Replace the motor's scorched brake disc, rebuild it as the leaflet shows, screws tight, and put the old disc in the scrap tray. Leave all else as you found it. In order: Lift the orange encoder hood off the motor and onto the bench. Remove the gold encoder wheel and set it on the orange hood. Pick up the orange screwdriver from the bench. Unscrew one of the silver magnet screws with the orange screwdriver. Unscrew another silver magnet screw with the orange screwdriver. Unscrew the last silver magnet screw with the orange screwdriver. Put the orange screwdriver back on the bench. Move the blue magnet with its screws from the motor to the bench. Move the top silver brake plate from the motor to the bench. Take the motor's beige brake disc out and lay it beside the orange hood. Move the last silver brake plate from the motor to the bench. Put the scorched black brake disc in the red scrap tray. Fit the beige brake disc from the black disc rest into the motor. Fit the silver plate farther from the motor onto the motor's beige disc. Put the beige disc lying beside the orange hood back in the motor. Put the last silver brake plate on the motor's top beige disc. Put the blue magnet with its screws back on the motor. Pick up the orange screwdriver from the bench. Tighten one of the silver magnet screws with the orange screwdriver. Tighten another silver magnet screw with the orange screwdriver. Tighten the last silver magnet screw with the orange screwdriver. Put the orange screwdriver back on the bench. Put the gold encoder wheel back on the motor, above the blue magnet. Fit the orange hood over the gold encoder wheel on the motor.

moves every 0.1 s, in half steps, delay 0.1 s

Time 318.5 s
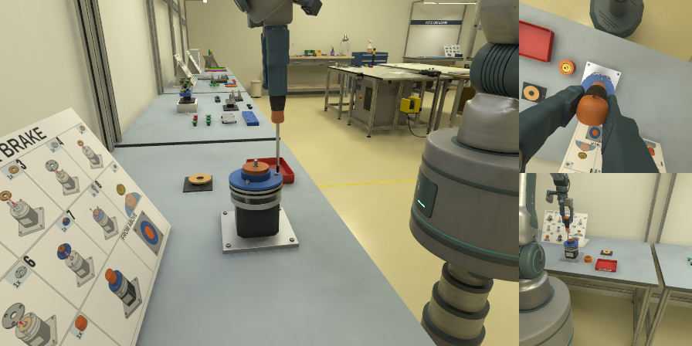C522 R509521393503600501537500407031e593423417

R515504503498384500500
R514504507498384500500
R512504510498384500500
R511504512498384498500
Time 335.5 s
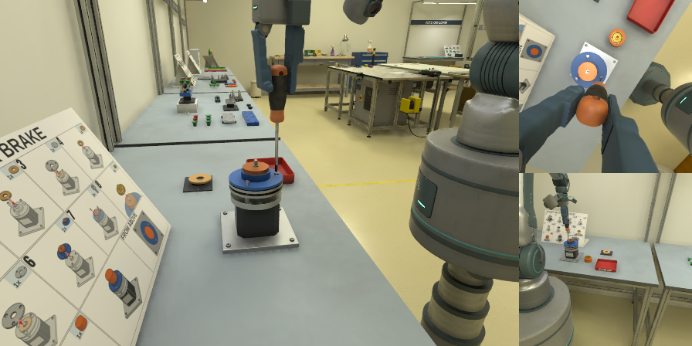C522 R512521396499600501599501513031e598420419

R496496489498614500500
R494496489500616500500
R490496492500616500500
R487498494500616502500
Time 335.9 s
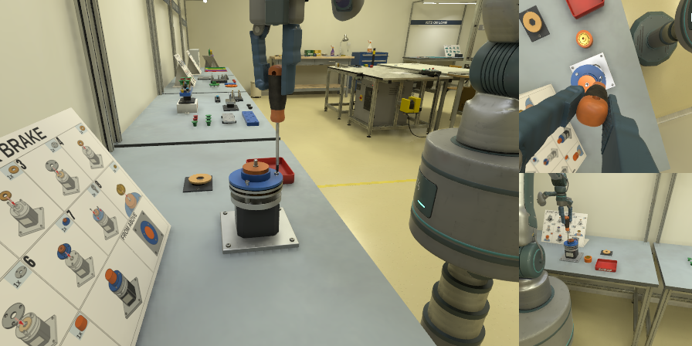C522 R511521393500600501573501432031e596422417

R485498499500616502500
R486496503500616502500
R489496506500616502500
R489498508500616502500
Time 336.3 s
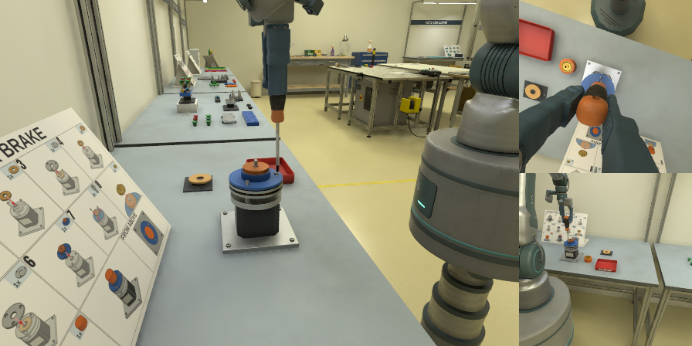C522 R507521393502600501493501400031e592423417

R490496512500616502500
R493496514500616502500
R497498517502616502500
R500498518502616502500
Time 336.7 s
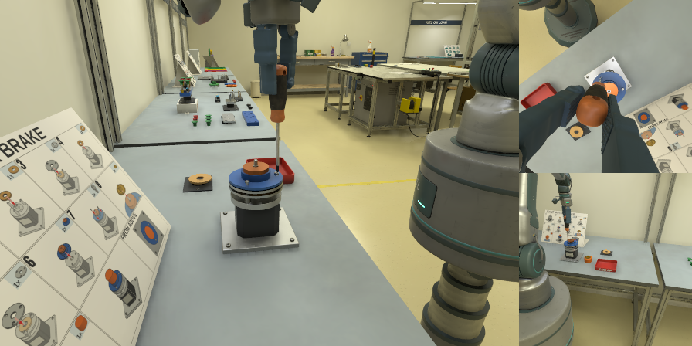C522 R505521395502600499418501442031e591424418

R503496518502616502500
R505496515502610500500
R507496513502586500500
R506498509502558500500
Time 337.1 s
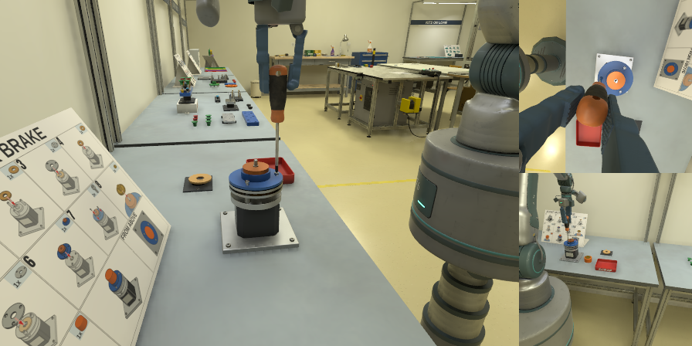C522 R505521399501600499402501522031e592423419

R505502505502530500500
R504504501500504500500
R502502498500470500500
R499500494498440500500
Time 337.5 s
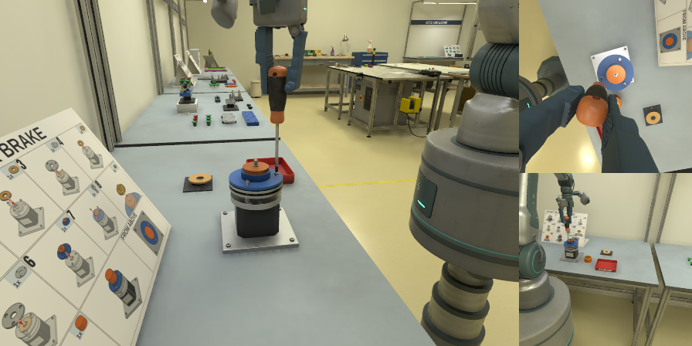C522 R505521399501600500407501537031e592423419

R498498490498412498500
R499498486498394498500
R505498485498388500500
R509498486498386500500
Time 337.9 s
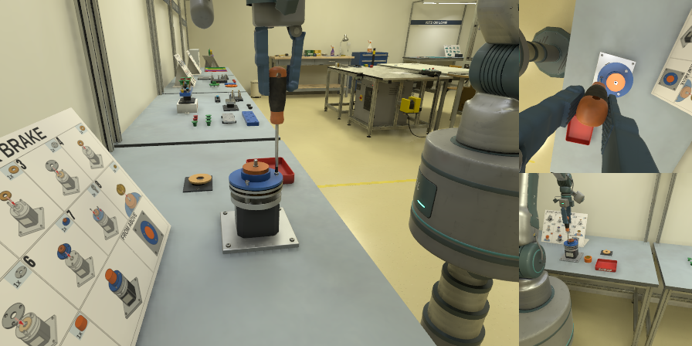C522 R504521397501600501405502468031e591424418

R512498487498386498500
R512498489497386496500
R515498493497388496500
R517498495499388496500
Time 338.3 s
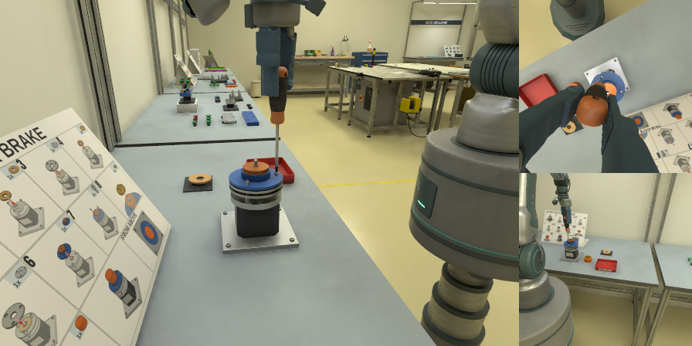C522 R506521393500600502463501407031e593423417

R518498498500386498500
R519498502499386496500
R518498507499386496500
R518498509500386498500
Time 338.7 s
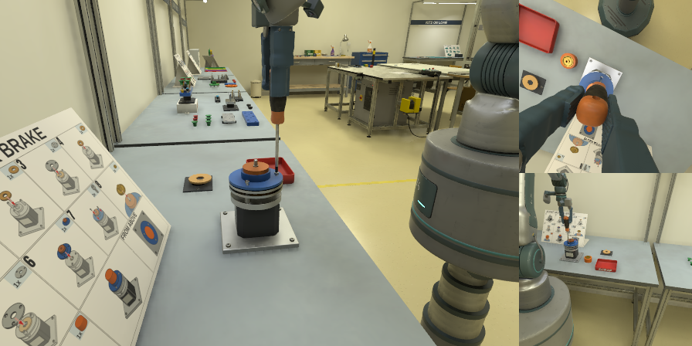C522 R509521393499600501547501412031e596422417

R516498511502386498500
R513498514502386498500
R509498517502386498500
R507498517502388498500
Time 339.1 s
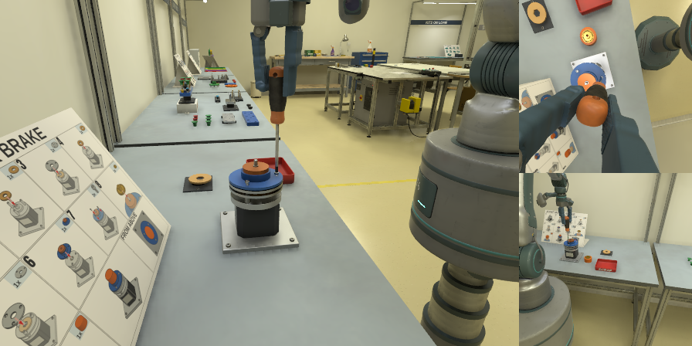C522 R512521395499600500598501479031e598420419

R505498517502388500500
R501498516502386500500
R497498517502386500500
R494498513502386500500
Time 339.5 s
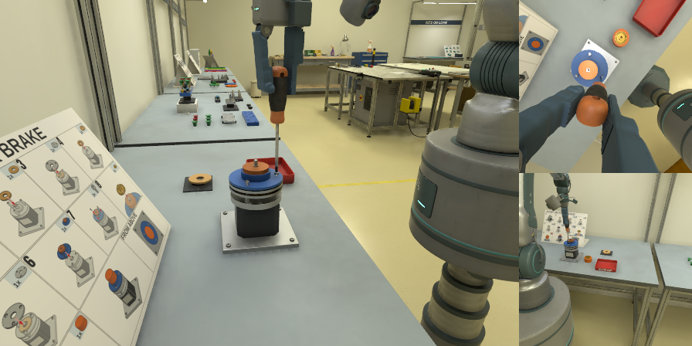C522 R512521398499600499579501561031e598420420

R492498512500386502500
R492500510500394502500
R495500505500434500500
R498500502
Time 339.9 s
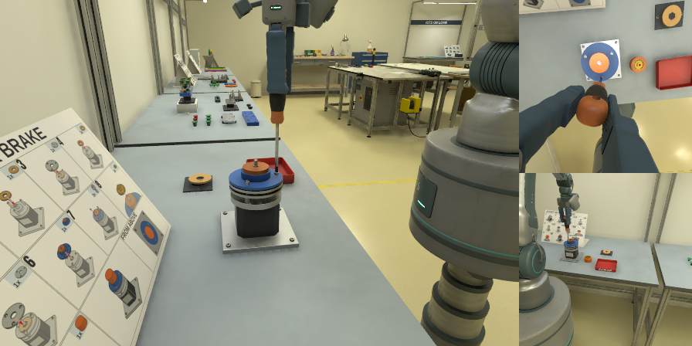C522 R510521401500600499511501599031e596421421

R502500502500498502500
R504500501500500502500
R502500502
hold
